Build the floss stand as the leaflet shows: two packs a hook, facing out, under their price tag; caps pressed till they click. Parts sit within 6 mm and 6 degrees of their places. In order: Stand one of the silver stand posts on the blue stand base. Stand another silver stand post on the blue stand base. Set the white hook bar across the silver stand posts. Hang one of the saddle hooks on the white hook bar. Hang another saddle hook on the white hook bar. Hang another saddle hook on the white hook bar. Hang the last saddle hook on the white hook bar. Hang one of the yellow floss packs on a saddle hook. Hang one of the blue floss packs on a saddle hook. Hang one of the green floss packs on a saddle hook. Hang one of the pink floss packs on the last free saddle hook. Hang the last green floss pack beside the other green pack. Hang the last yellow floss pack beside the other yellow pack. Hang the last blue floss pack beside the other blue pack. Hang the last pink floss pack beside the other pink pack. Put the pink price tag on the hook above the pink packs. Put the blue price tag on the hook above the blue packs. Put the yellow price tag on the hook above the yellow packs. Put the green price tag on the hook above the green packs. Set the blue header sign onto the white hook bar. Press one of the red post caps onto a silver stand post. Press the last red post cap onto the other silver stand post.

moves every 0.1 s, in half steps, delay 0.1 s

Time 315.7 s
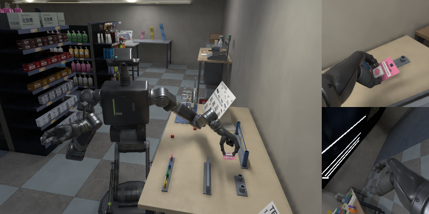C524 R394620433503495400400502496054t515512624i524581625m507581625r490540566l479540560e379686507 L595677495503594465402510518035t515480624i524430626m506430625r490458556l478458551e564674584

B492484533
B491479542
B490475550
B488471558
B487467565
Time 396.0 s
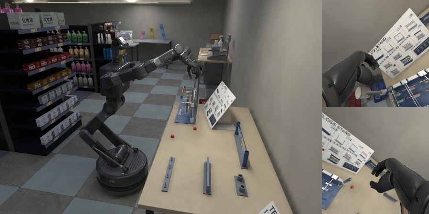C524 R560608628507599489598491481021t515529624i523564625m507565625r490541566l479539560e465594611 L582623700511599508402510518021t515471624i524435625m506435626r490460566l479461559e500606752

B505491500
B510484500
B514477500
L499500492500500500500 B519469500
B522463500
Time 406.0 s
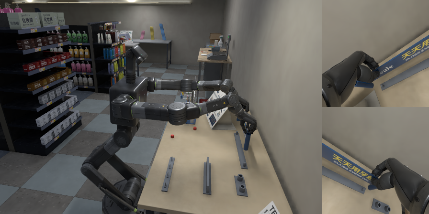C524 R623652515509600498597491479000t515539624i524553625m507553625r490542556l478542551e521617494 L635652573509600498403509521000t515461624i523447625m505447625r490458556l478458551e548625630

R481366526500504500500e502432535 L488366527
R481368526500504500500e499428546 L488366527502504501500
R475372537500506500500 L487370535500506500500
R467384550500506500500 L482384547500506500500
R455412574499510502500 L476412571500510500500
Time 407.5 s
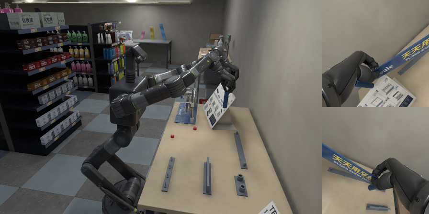C524 R601609555508600497592491461000t515539624i523553625m507553625r490543556l478542551e519589515 L624609609508600497408509539000t515461624i523447625m505447625r490458556l478458551e543606656

L496496502 B498503502
B492510509
B484521519
B475532528
B468541535
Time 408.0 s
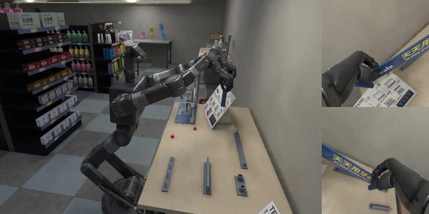C524 R599609565508600498593492464000t515539624i523553625m507553625r490543556l478542551e518589521 L620609620508600498407508536000t515461624i523447625m505447625r490458556l478458551e539606663

Lt500487496m500508496r500499500 B463547541
B462549543
B462548543
B464544540
R499500489500500500500 B470538534
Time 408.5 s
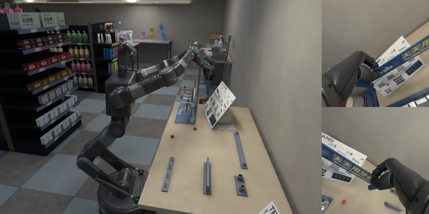C524 R583609618509600498597491479000t516539624i523553625m507553625r490543556l478542551e511589558 L595609676509600498403509521000t515461624i523447625m506447625r490457556l478458551e511606702

R499498489 B477530526
B485519517
Rt501512495i499493497
hold
hold
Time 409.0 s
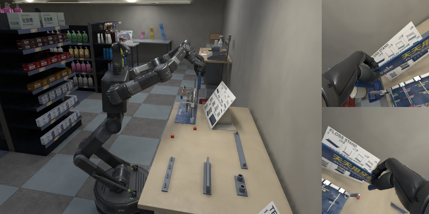C524 R573608639509600498599491486000t515539624i523553625m507553625r490543556l478542551e505589578 L581609697509600498401509515000t515461624i523447625m506447625r490457556l478458551e493606721

hold
hold
hold
hold
hold
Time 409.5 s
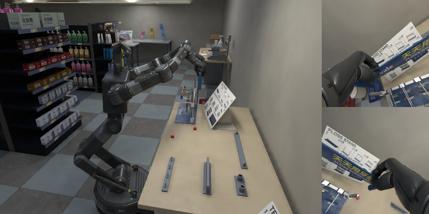C524 R574609639509600498599491486000t515539623i523553625m507553625r490543556l478542551e505589579 L582609697509600499401509515000t515461624i523447625m506447625r490457556l478458551e493606721

hold
hold
hold
R473496524500504500500t500512496 L481496523500504500500
R454496547500506500500e485480531 L467496543501506498500
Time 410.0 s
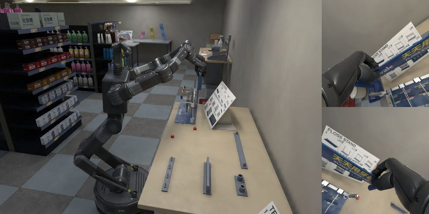C524 R574609638508600498599491485000t515539623i523553625m507553625r490543556l478542551e505589578 L582609696509600499402509515000t515461624i523447625m506447625r490457556l478458551e493606721

R447498555500508497500e484478539 L464496553501508498500
R455498546e486484533 L469496544
R474500523500504500500 L481500523500504500500
hold
R499498492
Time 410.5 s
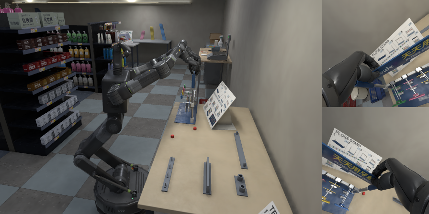C524 R564609649510600498598490480000t515538624i523553625m507553625r490543556l478542551e502585585 L576609707509600499402510520000t515461624i523447625m506447625r490457556l478458551e488609729

hold
hold
hold
hold
R497496497
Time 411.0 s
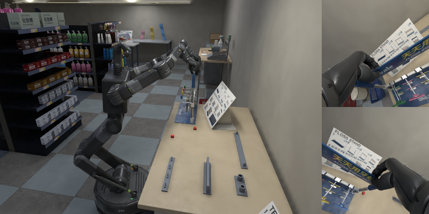C524 R564609649509600498598491480000t515538624i523553625m507553625r490543556l478542551e502585585 L576609707509600499402509520000t515461624i523447625m506447625r490457556l478458551e488609730

hold
hold
R497500497
R497504497 L498502496
R498508496502500501500 L498506496
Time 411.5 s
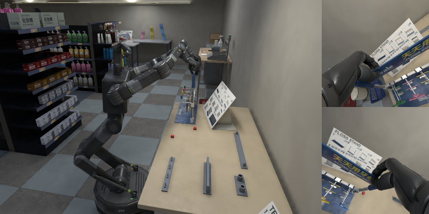C524 R564609649509600498598491480000t515538624i523553625m507553625r490543556l478542551e502585586 L576609707509600499402509520000t515461624i523447625m506447625r490457556l478458551e488609729

R499508494 L500508497
R498508496 L500506497
R498508496 L498506496
R497508497 L497508497
R497508497 L497508497
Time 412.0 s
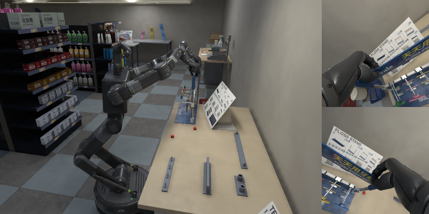C524 R565612649509600498598491480000t515538624i523553625m507553625r490543556l478542551e502586584 L576612706509600499402509520000t515461624i523447625m506447625r490457556l478458551e488611730

R497510497 L497508497t501486495
R497510497 L497506497
R497508497 L497508497
R497508497 L497508497
R497508497 L497508497
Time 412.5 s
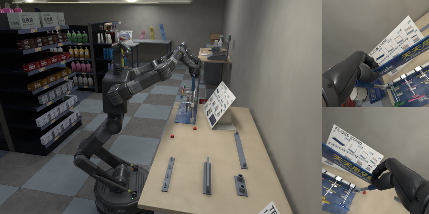C524 R565615649509600498598491480000t515538624i523553625m507553625r490543556l478542551e503588584 L576615706509600499402509520000t515461624i523447625m506447625r490457556l478458551e487613731

R497510497 L498508499
R497508497 L498508499
R498508496 L497508497
R498506496 L497504497
hold
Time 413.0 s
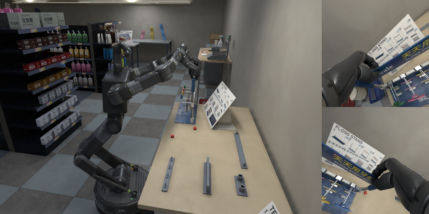C524 R565618649509600498598491480000t515539624i523553625m507553625r490543556l478542551e504589583 L576618706509600499403509520000t515461624i523447625m506447625r490457556l478458551e487615732

hold
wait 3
R499498494
hold
hold
hold
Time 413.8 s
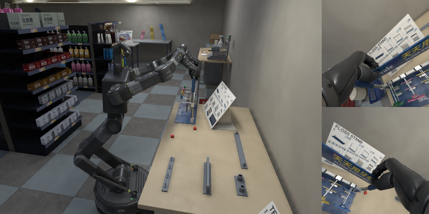C524 R565618648509600498598491480000t515539624i523553625m507553625r490543556l478542551e504590582 L576618706509600499402509520000t515461624i523447625m506447625r490457556l478458551e487615732

R498524496 L500524497
R501550496 L501552498
R504568495 L504570498
R505566497e512528492 L506566499
R504562495 L504562498
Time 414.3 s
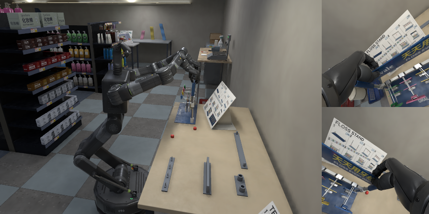C524 R565627648508600498598491480000t515539624i523553625m507553625r490543556l478542551e507594581 L577627706509600499402509520000t515461624i523447625m506447625r490457556l478458551e486620734

R501554496 L500554497
R498540496 L498538499
R498526496i499494498m499494497 L498524499
R498510496 L498508499e497500503
hold
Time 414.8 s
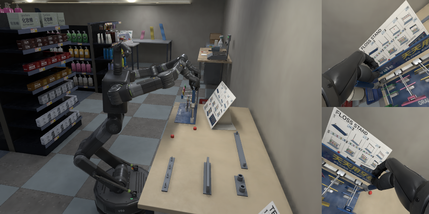C524 R566639648509600498598491480000t515539624i523553625m506553625r490543556l478542551e509600579 L578639706509600499402509520000t515461624i523447625m506447625r490457556l478458551e484627736

hold
hold
R497500497t500509497i499496498m500496498 L498498499t500489496i499504498m500506497
Rt500503499i500498499m500499499 Lt500496499i500501500m500502499
Rt500499500i500501500m500501500 Lt500501500i500499500m500499500
